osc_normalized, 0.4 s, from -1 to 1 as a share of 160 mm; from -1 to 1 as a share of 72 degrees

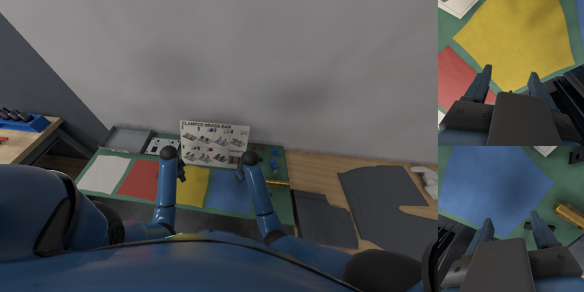R 434 -70 971, 0 0 -100, 68 -74 0, 67. L 413 282 962, 0 0 -100, -69 -73 0, 67. Base. Head 9 54. Camera 102 11 1731, 58 9 -81, 15 -99 0

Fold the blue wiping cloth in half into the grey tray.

[-0.053, -0.103, -0.093, -0.005, -0.003, 0.192, -0.26, 0.000, -0.381, -0.069, -0.002, -0.001, -0.197, -0.26, 0.000, 0.000, 0.000, 0.000, 0.000]
